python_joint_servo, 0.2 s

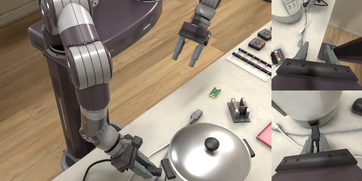R joints 29 54 42 101 -46 -55 162, 405 -232 49, 61 33 -72, 47 -88 0, 25. L joints 23 35 25 133 -94 -41 160, 277 121 183, 6 -68 -73, -100 -7 -1, 55. Torso joints 794. Base. Camera 752 -702 976, -45 54 -71, 77 64 0
right.servo_j([0.509, 0.946, 0.732, 1.762, -0.795, -0.960, 2.831])
right.gripper.move(0.025)
left.servo_j([0.398, 0.611, 0.430, 2.326, -1.632, -0.711, 2.791])
left.gripper.move(0.055)
torso.move(0.794)
base.move(0.000, 0.000, 0.000)

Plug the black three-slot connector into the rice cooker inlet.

right.servo_j([0.483, 0.955, 0.726, 1.750, -0.779, -0.957, 2.846])
right.gripper.move(0.000)
left.servo_j([0.398, 0.610, 0.431, 2.327, -1.631, -0.711, 2.789])
